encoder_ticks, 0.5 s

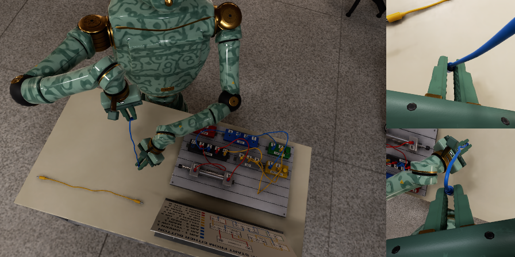R joints 101 47 -63 121 153 -131 126, 382 -168 1233, 14 16 -98, 1 -99 -16, 10. L joints 61 1 -87 79 62 -56 29, 440 -176 891, 23 -58 -78, -93 -37 0, 11. Torso joints 387. Base. Camera 830 -143 2083, -39 17 -90, 23 97 9
3202,2578,1336,3422,3784,561,3478,10,2740,2063,1055,2948,2758,1416,2373,11,387,0,0,2048

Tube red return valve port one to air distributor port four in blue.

3188,2580,1343,3443,3759,571,3478,0,2756,2084,1065,3001,2769,1382,2405,0,387,0,0,2048
